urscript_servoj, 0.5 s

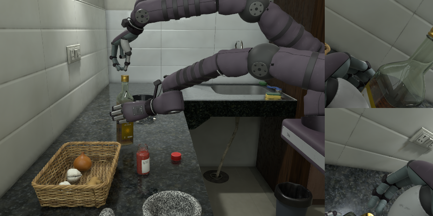R joints -23 51 -43 54 -9 49 37, 789 -331 324, 0 0 -100, 81 -58 0, 9, tips 14 30 139, 24 54 140, 6 54 140, -9 32 70, -22 31 63. L joints -34 85 4 43 55 -22 5, 788 -337 143, 42 -82 -40, -89 -45 -2, 55, tips 15 -7 140, 21 -77 141, 4 -77 140, -12 -77 136, -28 -73 120. Torso joints 590. Camera 643 752 467, -1 -96 -27, -100 1 0
servoj([-0.4071, 0.8969, -0.7557, 0.9414, -0.1580, 0.8601, 0.6462]) # right
rq_move(234) # right
set_thumb([0.014, 0.030, 0.139]) # right
set_index([0.024, 0.054, 0.140]) # right
set_middle([0.006, 0.054, 0.140]) # right
set_ring([-0.009, 0.032, 0.070]) # right
set_little([-0.022, 0.031, 0.063]) # right
servoj([-0.5885, 1.4796, 0.0662, 0.7419, 0.9585, -0.3817, 0.0907]) # left
rq_move(132) # left
set_thumb([0.015, -0.007, 0.140]) # left
set_index([0.021, -0.077, 0.141]) # left
set_middle([0.004, -0.077, 0.140]) # left
set_ring([-0.012, -0.077, 0.136]) # left
set_little([-0.028, -0.073, 0.120]) # left
set_torso([0.590])

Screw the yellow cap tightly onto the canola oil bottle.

servoj([-0.3453, 0.8193, -0.6267, 0.9771, -0.1326, 0.7906, 0.3786]) # right
rq_move(156) # right
set_thumb([0.015, 0.012, 0.140]) # right
set_index([0.024, 0.072, 0.140]) # right
set_middle([0.006, 0.072, 0.140]) # right
set_little([-0.023, 0.031, 0.063]) # right
servoj([-0.5770, 1.4855, 0.0727, 0.7293, 0.9764, -0.3624, 0.0830]) # left
rq_move(165) # left
set_thumb([0.017, -0.043, 0.132]) # left
set_index([0.020, -0.056, 0.135]) # left
set_middle([0.004, -0.065, 0.138]) # left
set_ring([-0.012, -0.072, 0.135]) # left
